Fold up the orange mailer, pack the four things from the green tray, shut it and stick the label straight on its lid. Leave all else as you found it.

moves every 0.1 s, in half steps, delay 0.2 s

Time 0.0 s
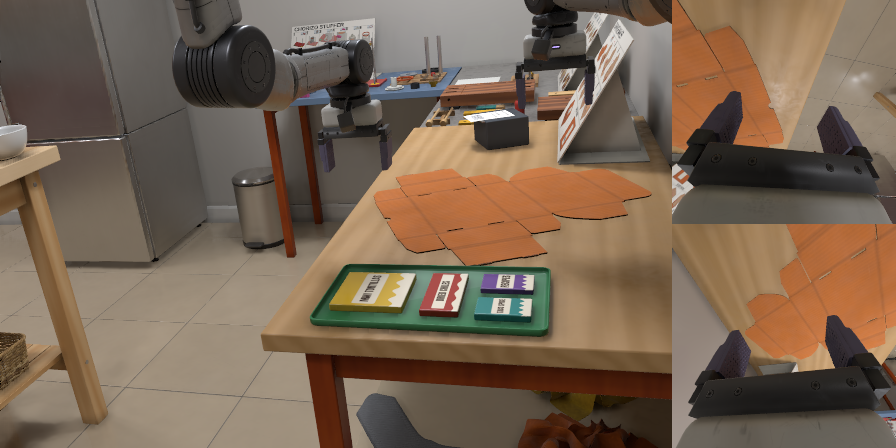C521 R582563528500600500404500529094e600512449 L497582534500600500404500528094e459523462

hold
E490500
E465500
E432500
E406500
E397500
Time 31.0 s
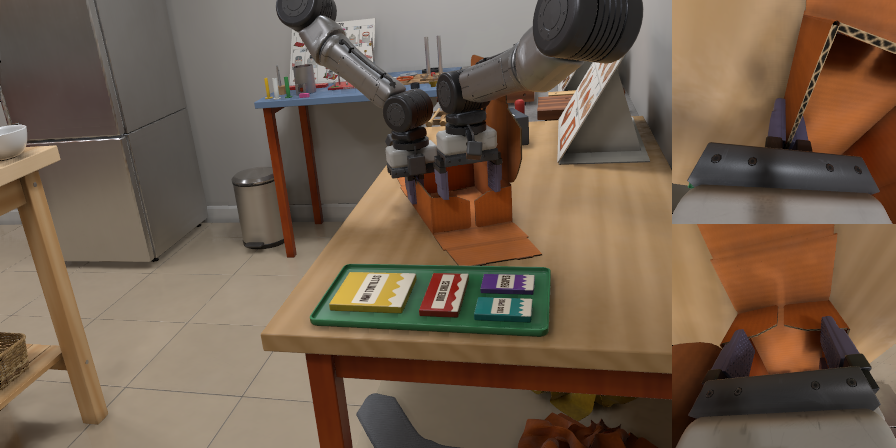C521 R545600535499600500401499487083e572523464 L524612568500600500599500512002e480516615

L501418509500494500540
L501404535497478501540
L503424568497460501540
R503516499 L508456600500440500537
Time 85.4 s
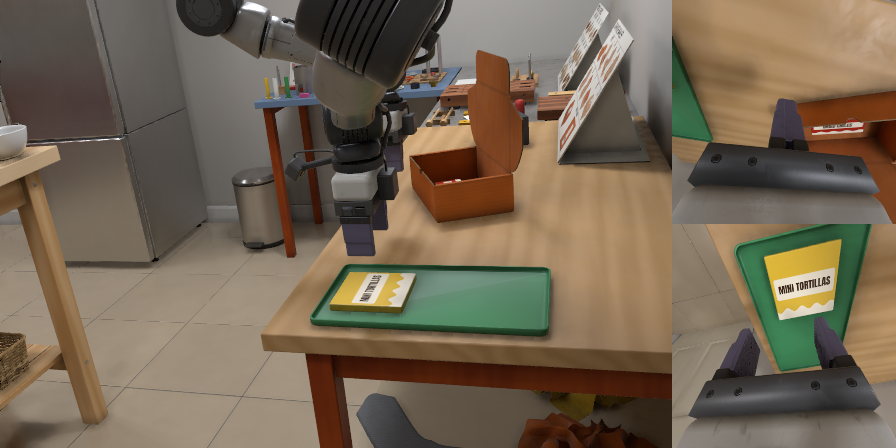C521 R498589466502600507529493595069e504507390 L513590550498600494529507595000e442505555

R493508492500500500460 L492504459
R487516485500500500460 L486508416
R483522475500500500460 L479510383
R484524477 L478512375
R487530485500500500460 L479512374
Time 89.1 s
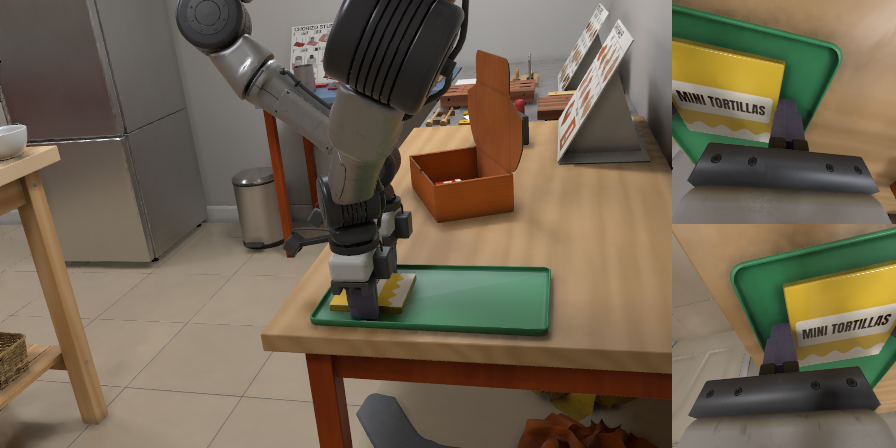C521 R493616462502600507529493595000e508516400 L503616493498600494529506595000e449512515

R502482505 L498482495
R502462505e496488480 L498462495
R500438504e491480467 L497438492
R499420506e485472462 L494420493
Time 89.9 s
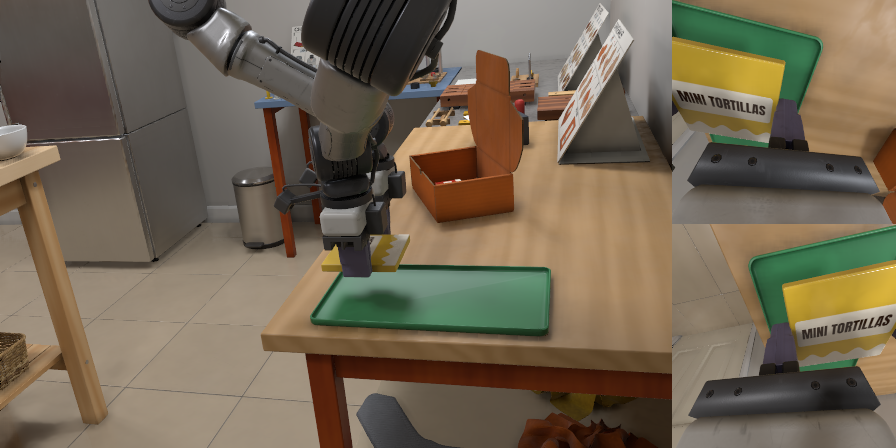C521 R492598463501600506528494596000e504510392 L501597494498600494528506596000e441503514

R485486517503470499500 L449488510498468499500
R482490520503468499500 L444492512498468499500
R476494524502468501500 L439494513497468501500e472456503
R475496526502468501500 L437496513497468501500e471468544
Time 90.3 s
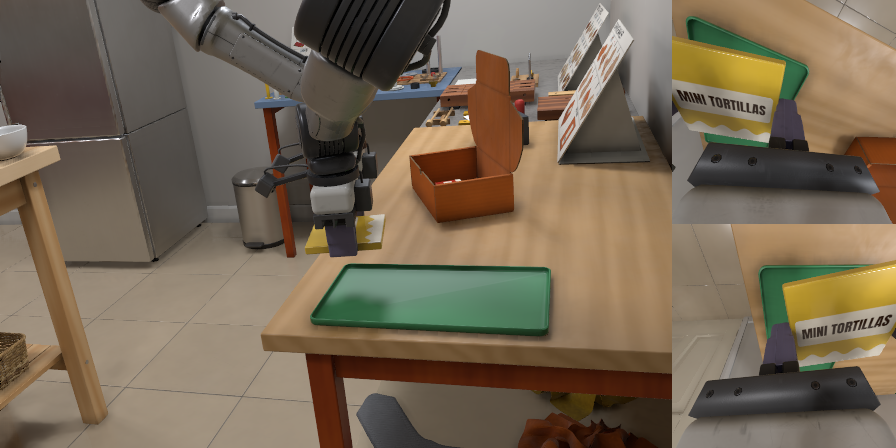C521 R488592465500600506509494599000e503508391 L491592497500600494509506599000e433492514

R473496529503468499500 L437498513497468501500e472480584
R470496530504466500500 L437498513497468501500e479488598
R471498529502468501500 L436498510497466501500e484488592
R471496529502468501500 L438498506498466499500e490488584
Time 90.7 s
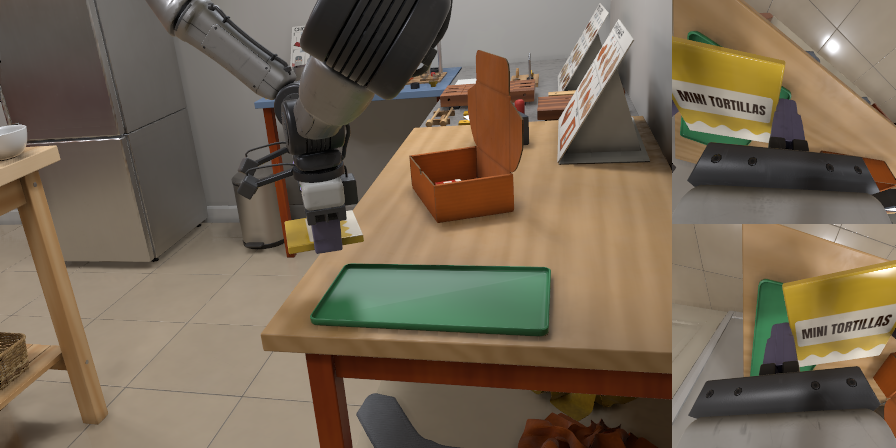C521 R482592470499600506485494599000e504511395 L478591501501600494485506599000e427485522

R470496532502468501500 L437496508498468499500e494486574
R470496532502468501500 L441498508497468501500e498488565
R470498530502470501500 L447498504497470501500e502494554
R475498526502476501500 L455498501497476501500e502494543
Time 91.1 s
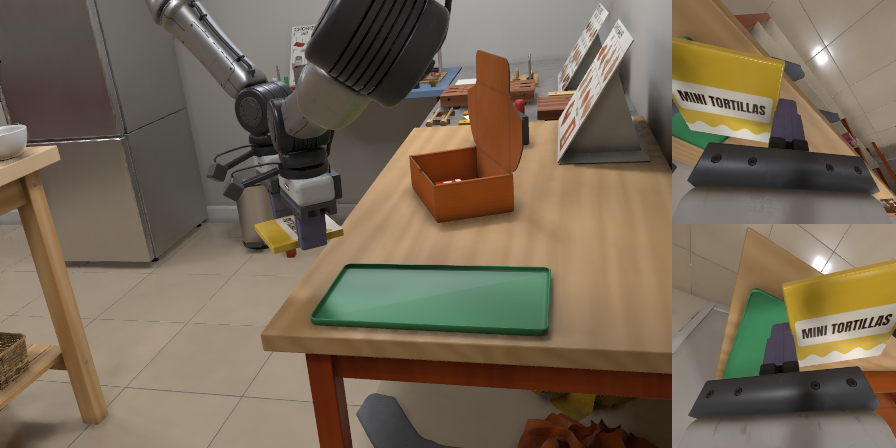C521 R477591475497600505462494592000e504514400 L464591504503600495462506592000e424482539

R485496517502486501500 L474498499496486500500e502496525
R493496510 Le501500512
hold
hold
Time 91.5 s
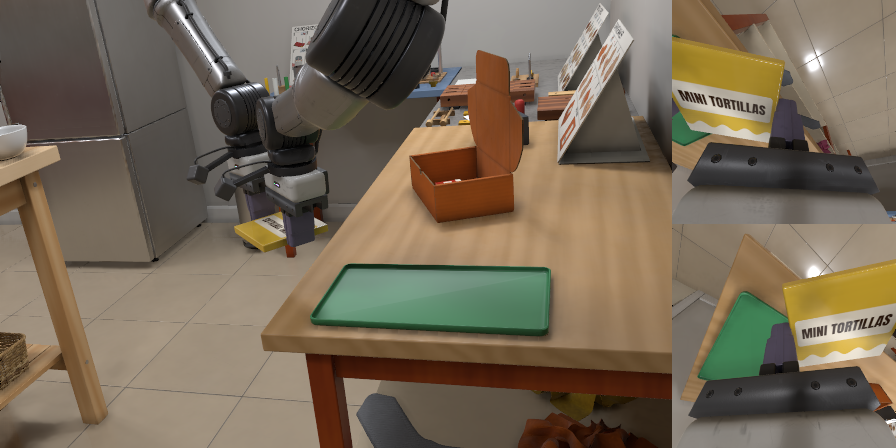C521 R473591478496600505449494586000e504515406 L456591506503600495449506586000e424480547

hold
hold
hold
B501501499
B502502498
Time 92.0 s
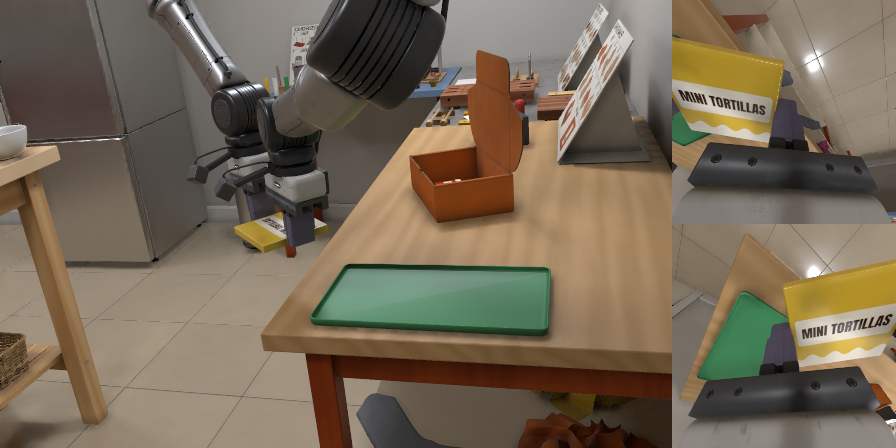C521 R473591478496600505449494586000e504515406 L457591505503600494449507586000e424480548

B503504497
B504505496
B505505495
B505506495
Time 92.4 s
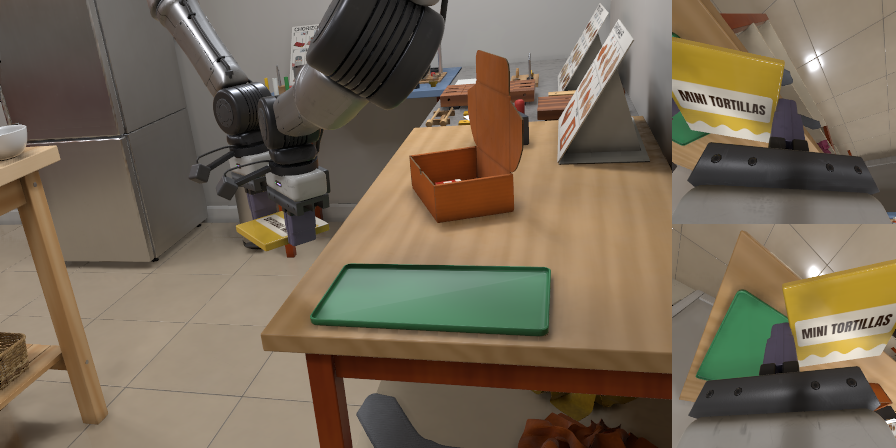C521 R473591480496600505449494586000e504515407 L457591507503600494450507586000e425480549

B506507494
B507507494
B507508493
B506508493
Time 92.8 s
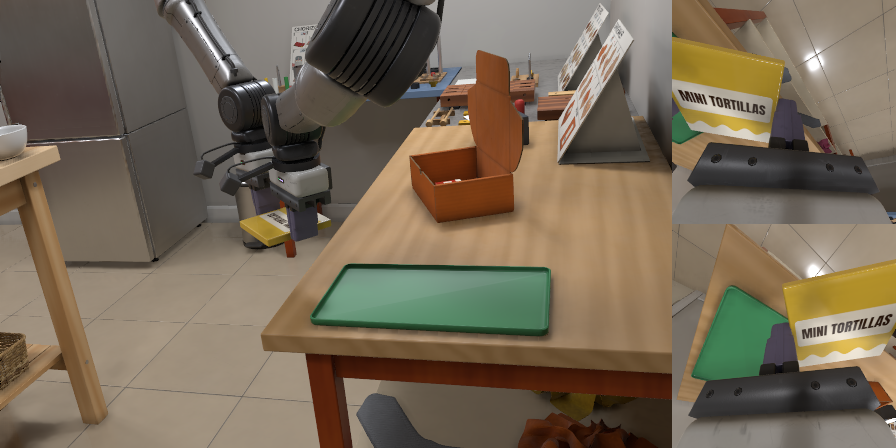C521 R474591484496600505451494587000e504515411 L458591512503600494451506587000e427480554

B506508494
B506507494
B506506494
B505506495
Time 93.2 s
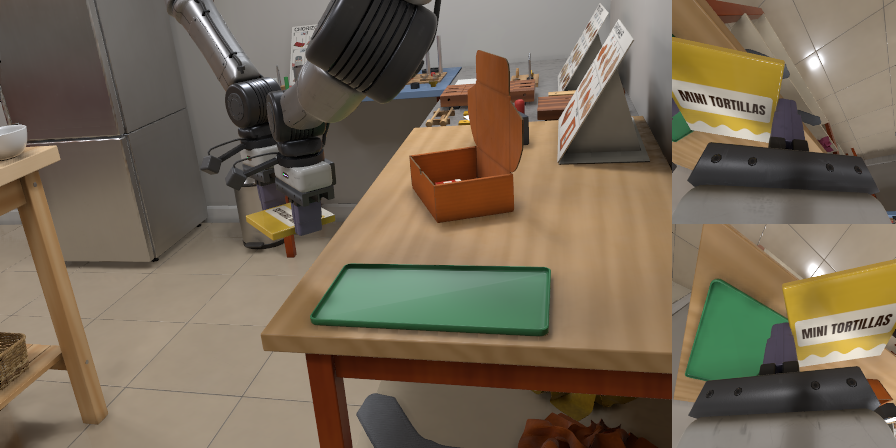C521 R475591489496600505452494588000e504515415 L460591517503600494453506588000e429480560

B504506496
B503504497
B502502497
B501501498
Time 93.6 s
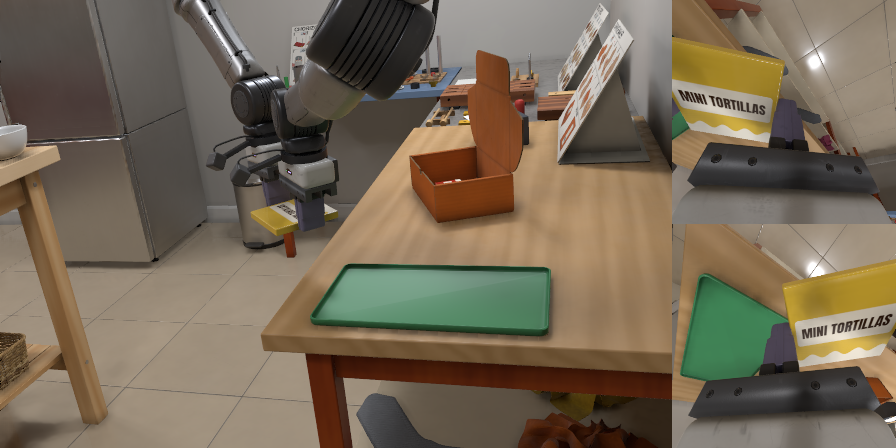C521 R476591493496600505454494588000e503515419 L462591522503600494454506589000e432481565

hold
B501501500
B502503498
B503504497
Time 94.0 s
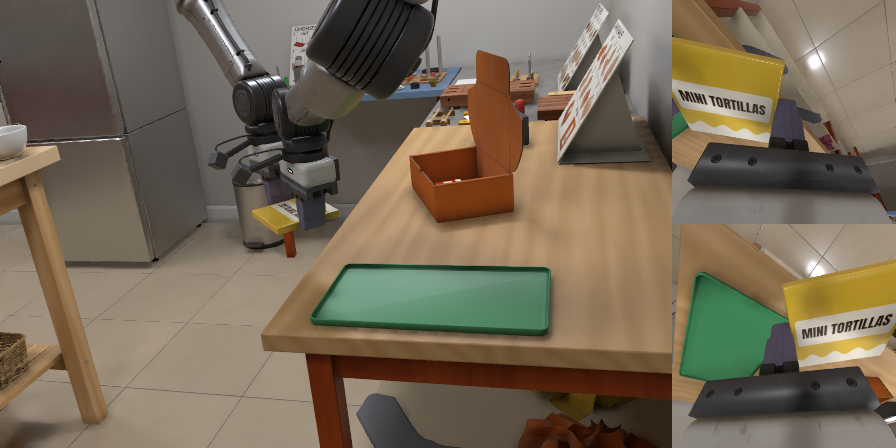C521 R477591494496600505454494589000e503515420 L462591522503600494454506589000e432481567

B504505496
B505506495
B505507494
B505507494
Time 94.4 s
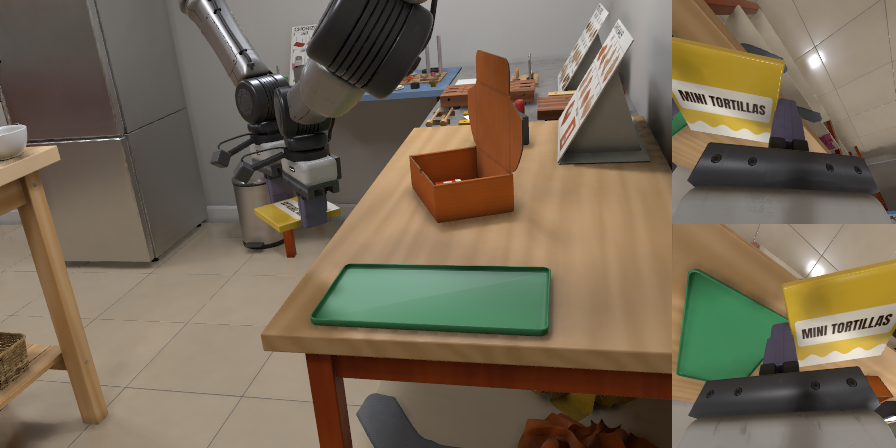C521 R477591496496600505455494589000e503515422 L463591525503600494455507589000e433480569

B506508494
B506508494
B506508493
B506508493
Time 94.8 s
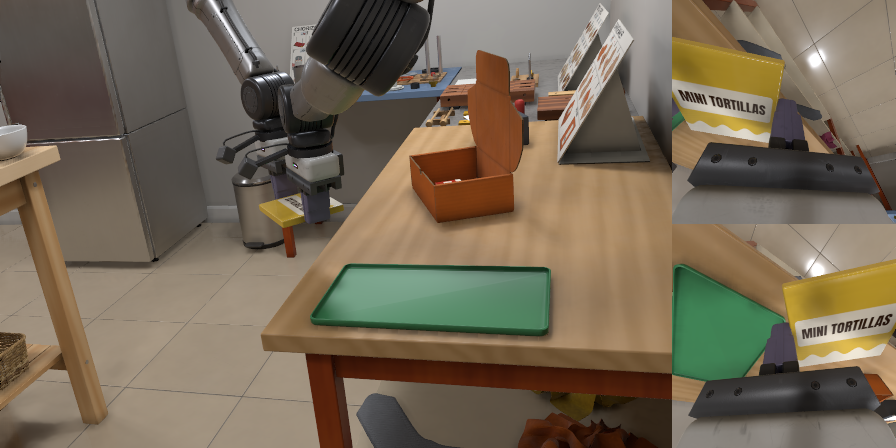C521 R479591501497600505456494590000e503515426 L465591530503600494457507590000e436481575

B506508494
B505507494
B504506495
B504505496
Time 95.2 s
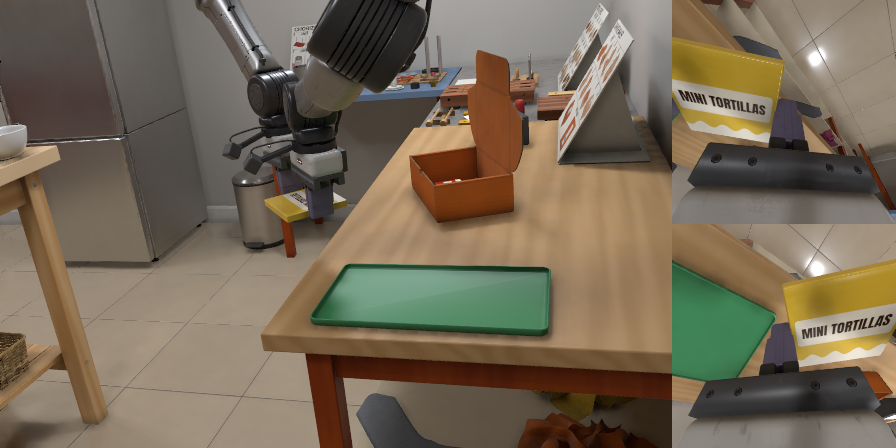C521 R480591507497600505458494591000e503515431 L467591536502600494458506591000e439481580

B503504497
B502503498
hold
B501501499
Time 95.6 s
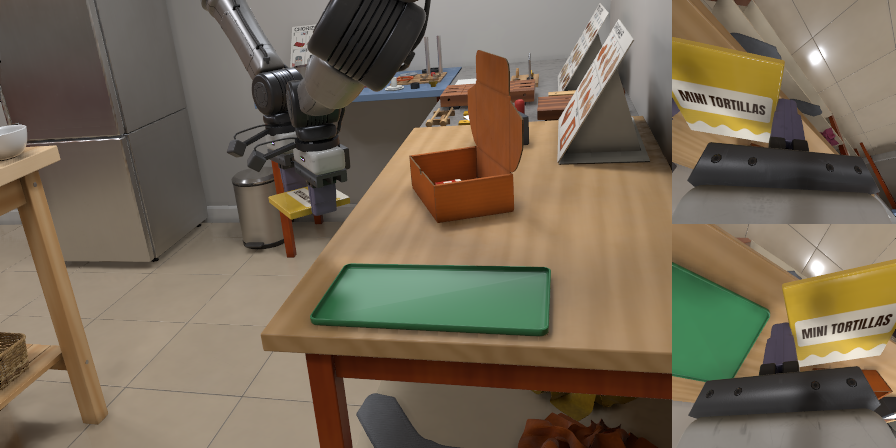C521 R481591510497600505459494591000e503515434 L468591539502600494460507591000e441481584

B501502499
B502503498
B503504497
B503505495
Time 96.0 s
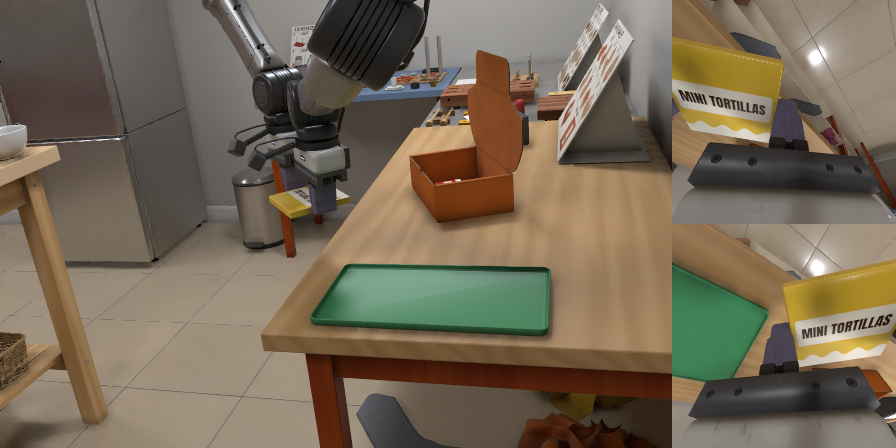C521 R481591510497600505460494591000e503515435 L468591540502600494460507591000e441481585

B504506495
B505507494
B505508494
B506509494
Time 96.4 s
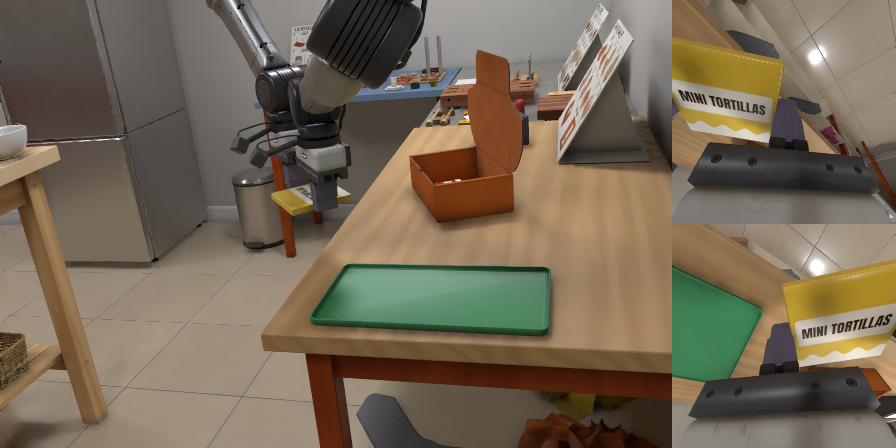C521 R482591514497600505461494592000e503515437 L469591543502600494461507592000e443481589

B506509493
B506509493
B505508493
B505508494
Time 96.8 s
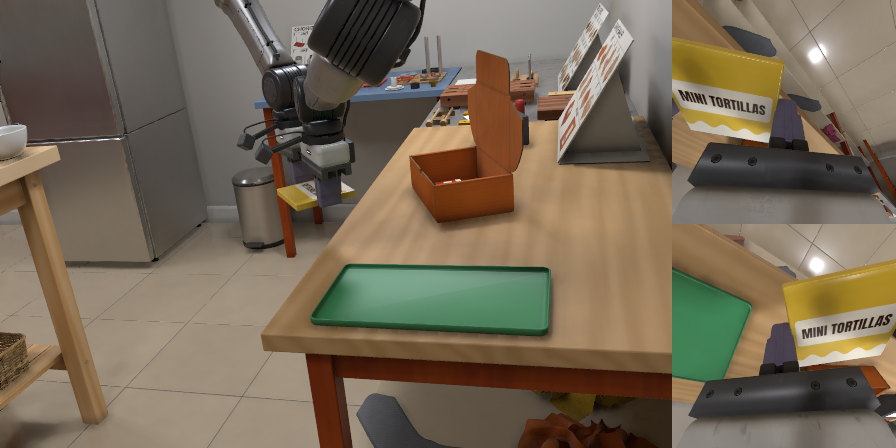C521 R483591519497600505463494593000e503515442 L472591549502600494463507593000e446481595

B505507495
B504506496
B503505496
B502504497
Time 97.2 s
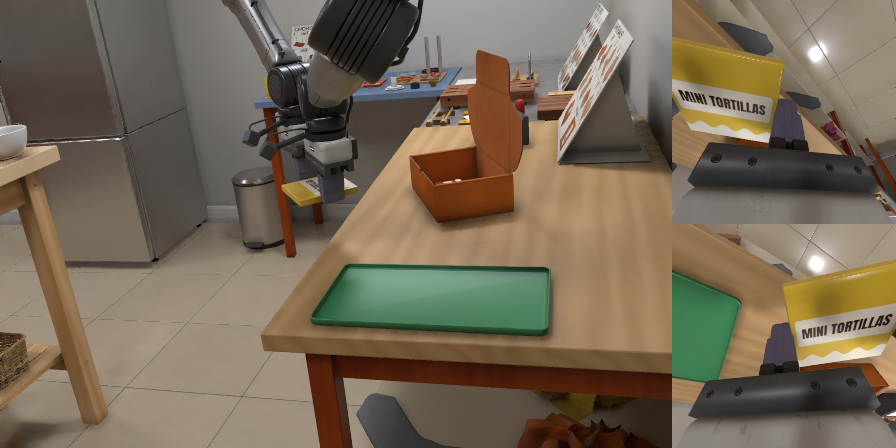C521 R485591524497600505464494593000e503515447 L473591553502600494464507593000e448481600

B501503498
hold
B501501499
B501501498
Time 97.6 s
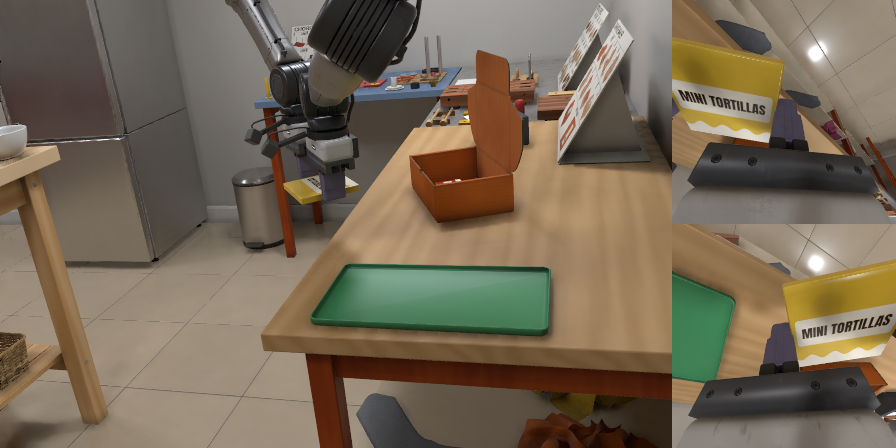C521 R485591526497600505465494593000e503515449 L474591556502600494465506594000e450481603

B502503497
B503505497
B504506496
B504507495
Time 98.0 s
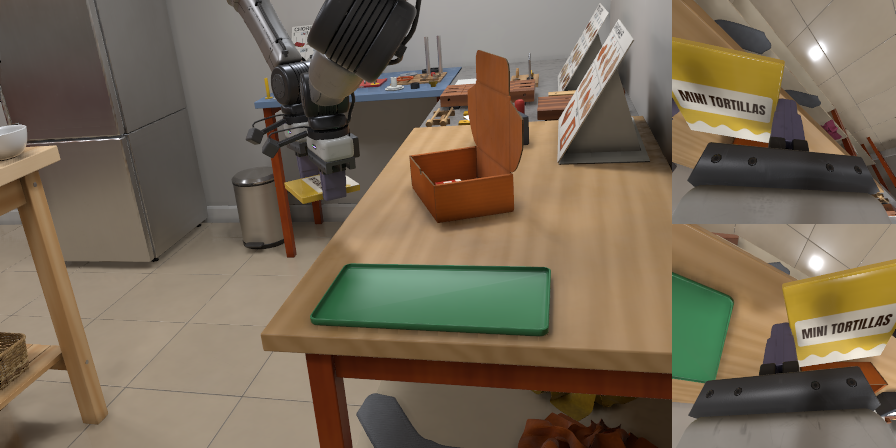C521 R485591527497600505466494594000e503515450 L474591557502600494466507594000e450481604

B504508494
B505508494
B505508494
B505509493
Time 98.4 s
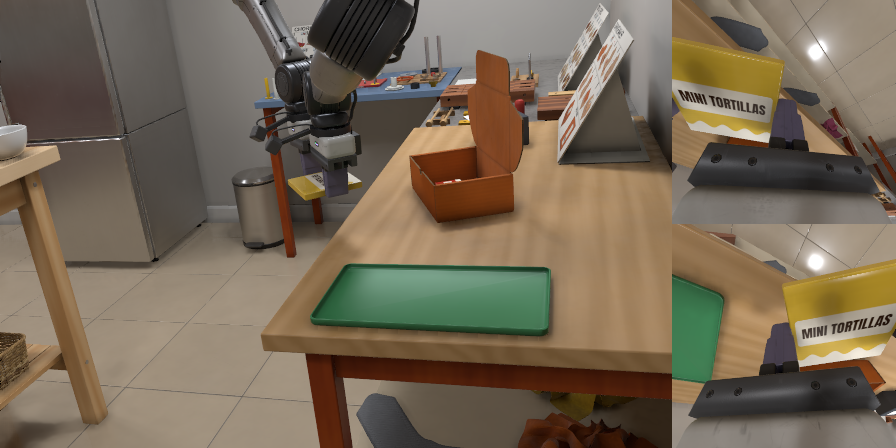C521 R486591531497600505467494594000e503515454 L476591561502600494467506594000e453481609

B505509493
B505509493
B505508494
B504507495
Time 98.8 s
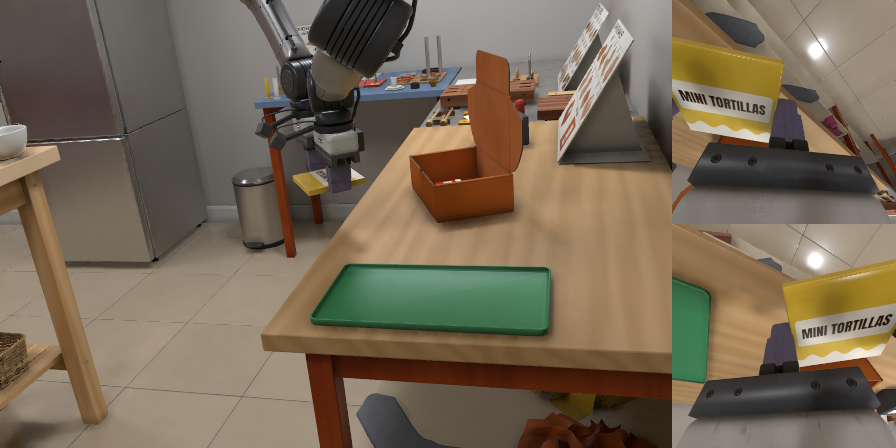C521 R488591537497600505469494595000e503515458 L478591567502600494469506595000e456481615

B503506496
B503505496
B502504497
B501503498
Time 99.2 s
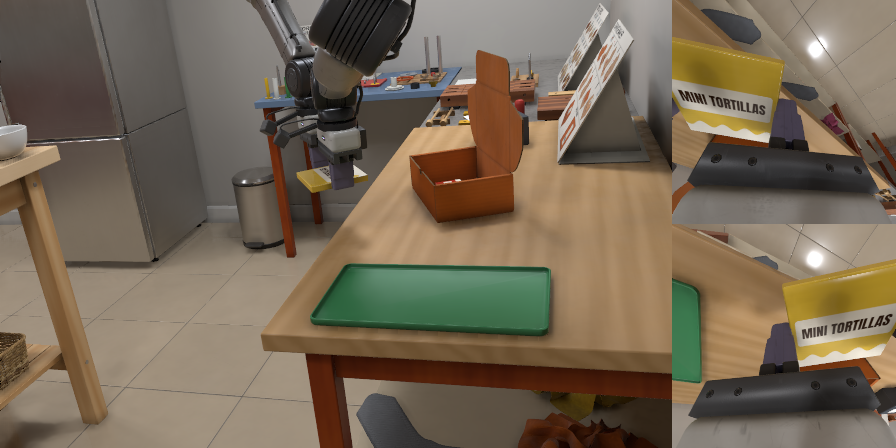C521 R489591540497600505470494595000e503515462 L480591571502600494471506595000e458481619

hold
hold
B501502499
B502504497
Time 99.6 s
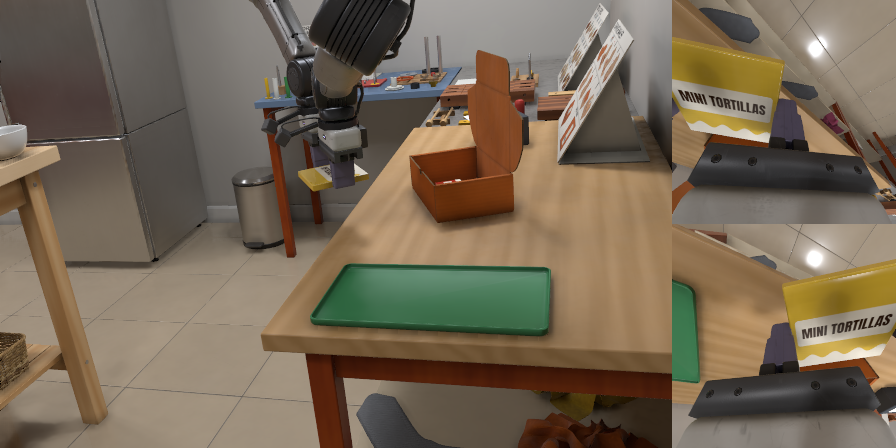C521 R490591542497600506471494595000e502515464 L480591572502600494471507595000e459481621

B503505496
B503506495
B503507495
B504508494
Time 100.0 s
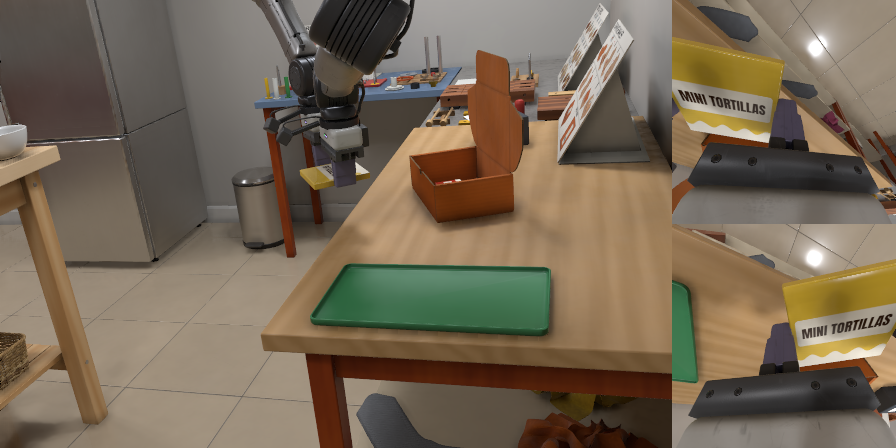C521 R490591544498600506472494596000e503515466 L481591574502600494472506596000e460481623

B505509494
B505509494
B505509493
B504509493
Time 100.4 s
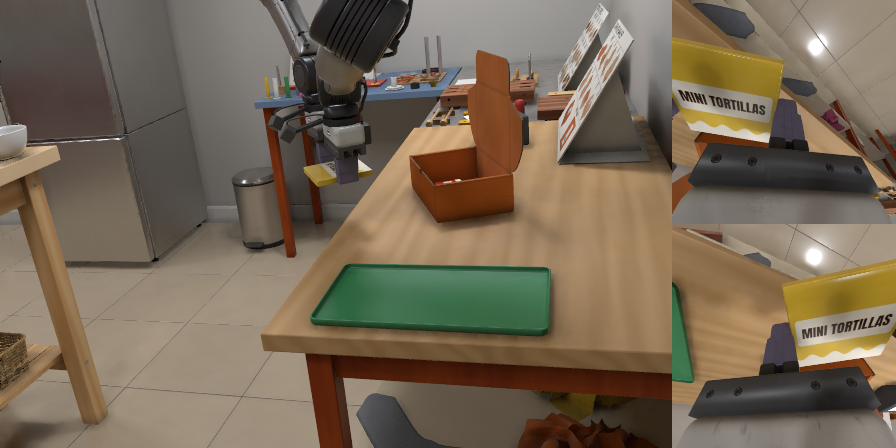C521 R492591548498600506473494596000e502515470 L483591579501600494474507596000e463481628

B504509494
B504508494
B503508495
B503507495
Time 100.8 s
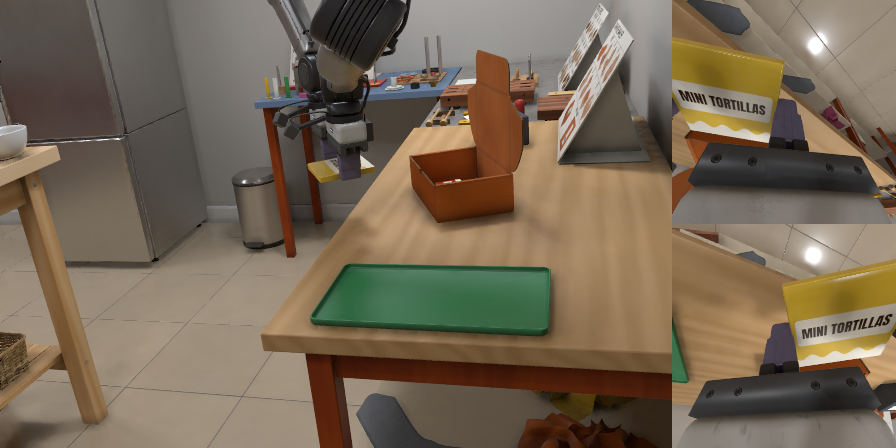C521 R493591554498600506475494597000e502515475 L485591584501600494475506597000e466481634

B503505496
B502503497
B501502499
hold
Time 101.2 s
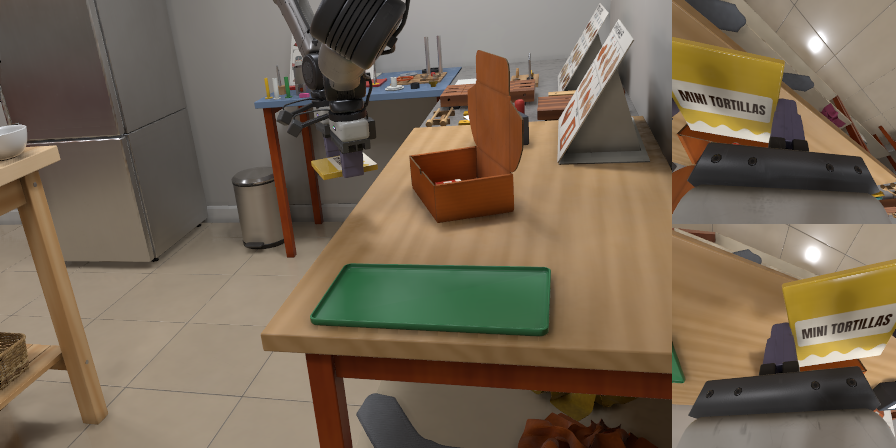C521 R494591557498600506476494597000e502515478 L487591588501600494477507597000e468481638

B500501499
B501502498
B502504497
B502506496
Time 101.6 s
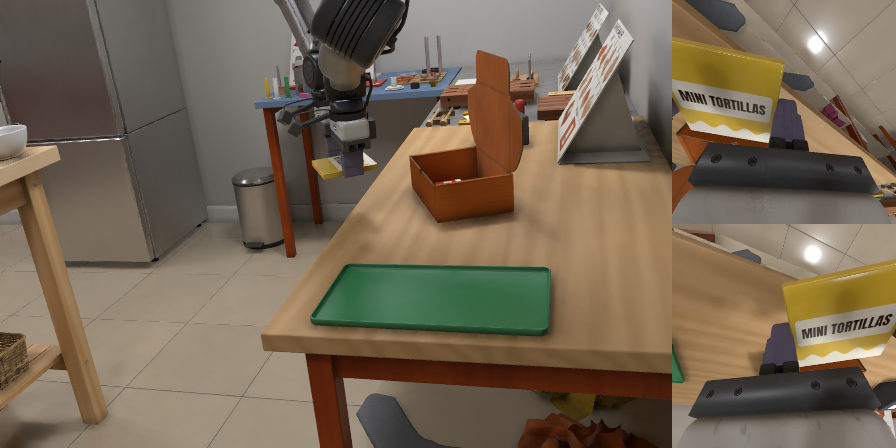C521 R494591558498600506477494597000e502515479 L487591589501600494477507597000e469481639

B503507496
B504507495
B504508494
B503509493
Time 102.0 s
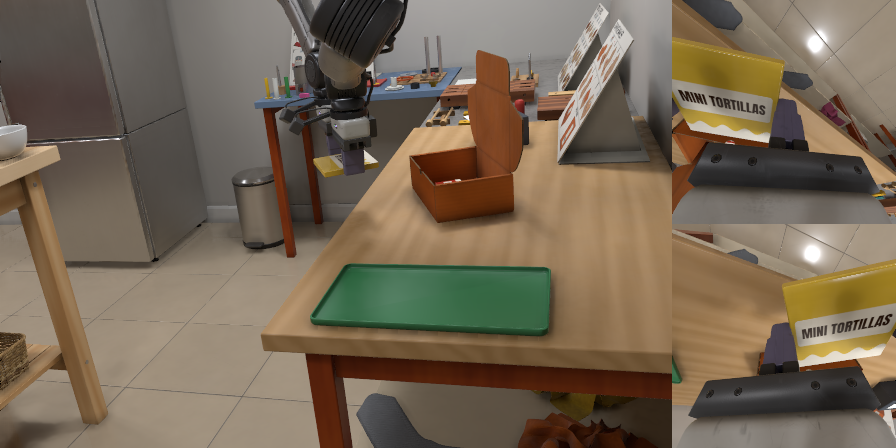C521 R495591561498600506478494597000e502515482 L488591592501600494478506597000e470481642

B504510493
B504510494
B504509494
B504508494
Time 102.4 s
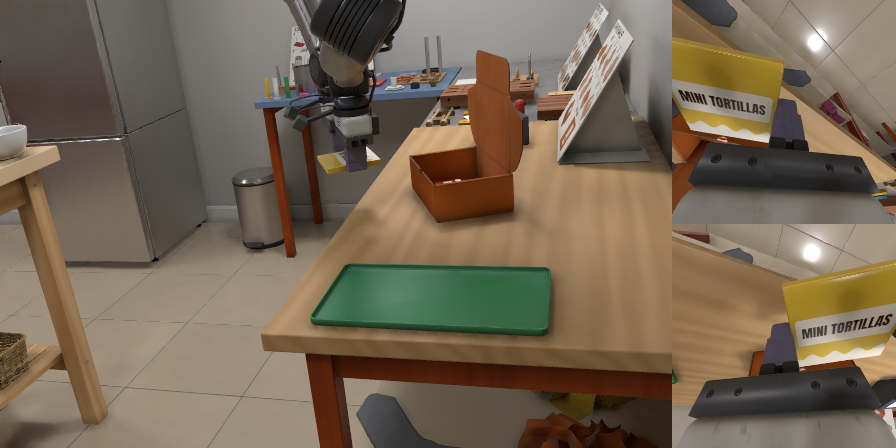C521 R497591566498600506480494598000e502515487 L490591597501600494480506598000e474481647

B503508494
B503508494
B503507495
B502505497
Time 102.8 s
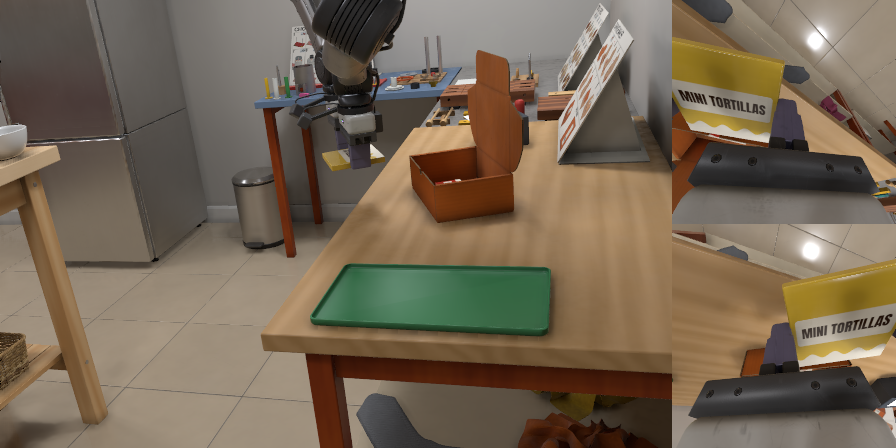C521 R498591571498600506481494598000e502515491 L492591602501600494482507598000e476481652

B501503498
B500502498
hold
B501501499
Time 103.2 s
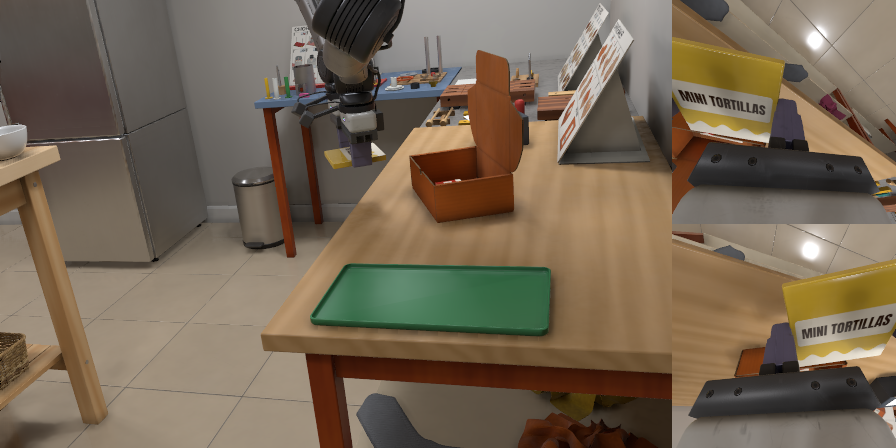C521 R499591573498600506482494598000e503515494 L494591604501600493483507598000e478481656

B502502499
B502504497
B501506496
B502507495
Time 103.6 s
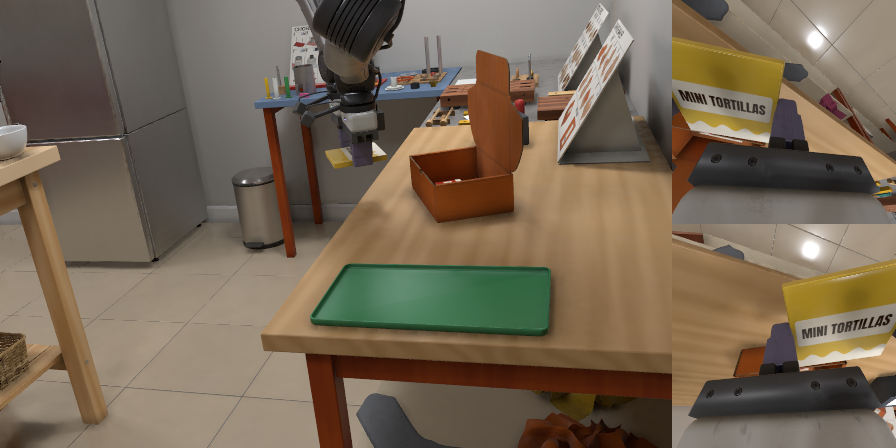C521 R500591574498600506483494598000e503515495 L494591605501600493483507598000e479481656

B503508495
B503509494
B504509494
B504510493
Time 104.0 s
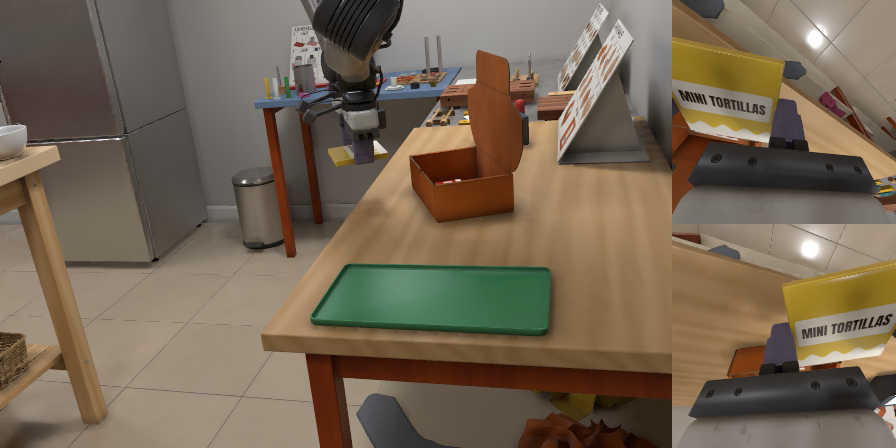C521 R501591578498600506484494599000e502515499 L496591609501600493485507599000e481481660

B503510493
B503509493
B503509494
B503508495
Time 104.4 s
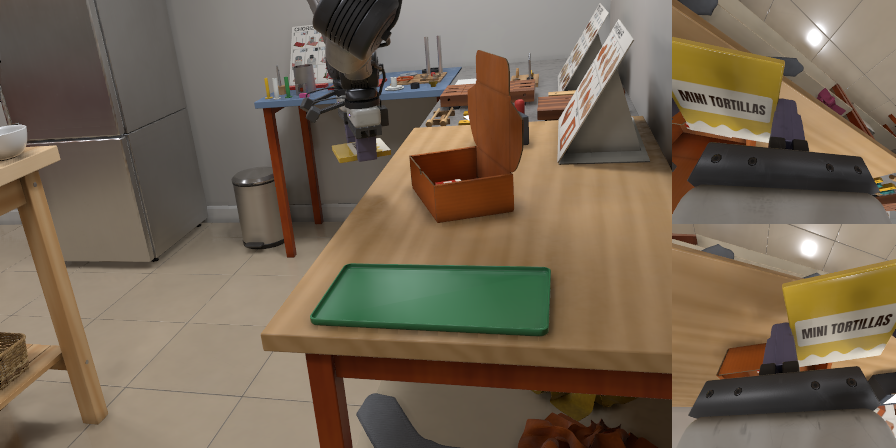C521 R502591583498600506486494599000e503515504 L498591615500600494487506599000e484481666

B503507495
B502506496
B501505497
B501503498
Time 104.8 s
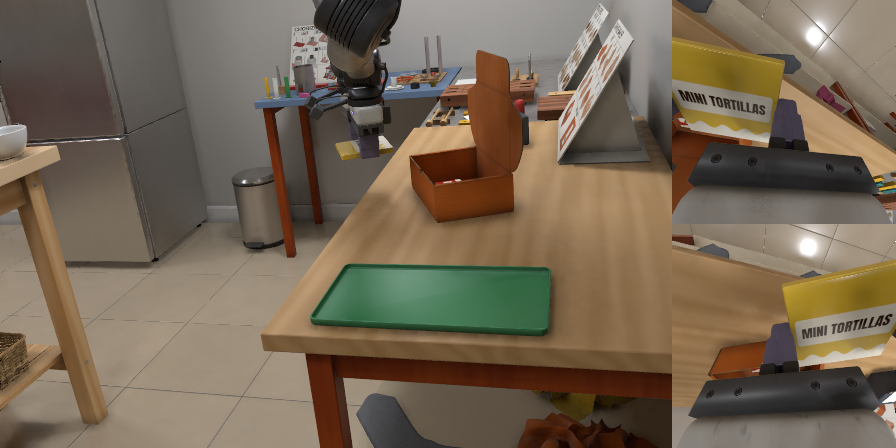C521 R504591587499600506488494599000e503515508 L500591619500600493488507599000e487481670

hold
B500501499
B501504497
B502506496
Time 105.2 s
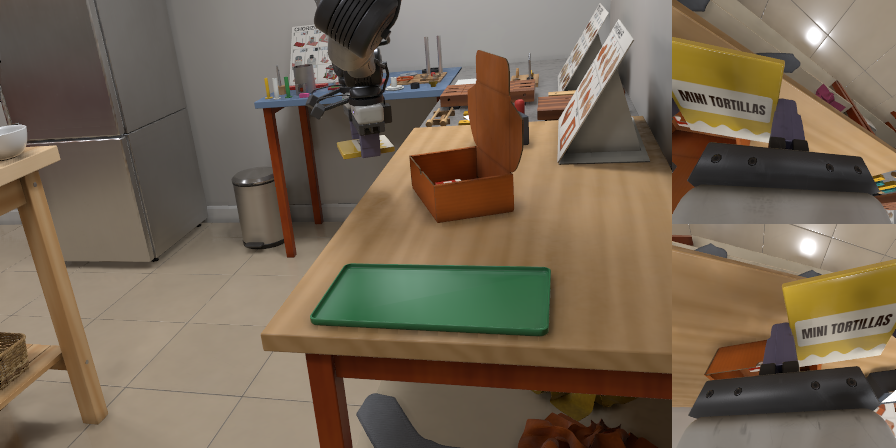C521 R504591589499600506488494599000e503515510 L501591620500600493489507599000e488481672

B502507495
B501505496
hold
hold
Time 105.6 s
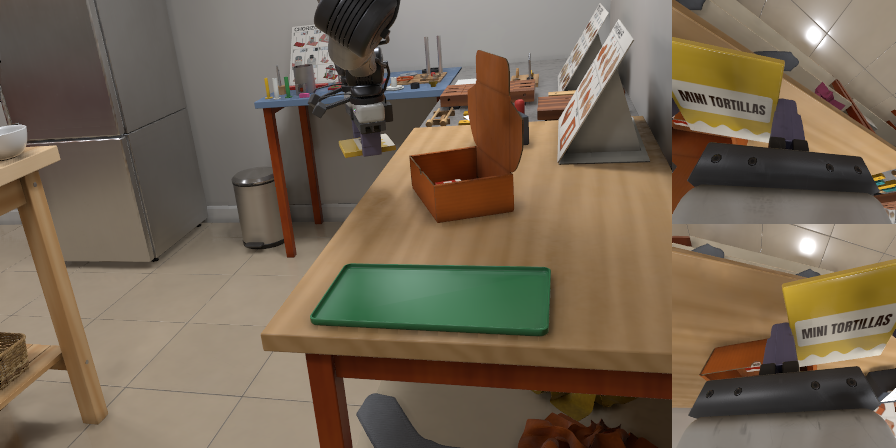C521 R505591592499600506490494599000e503515512 L502591623500600494490506599000e490481675

hold
hold
hold
hold
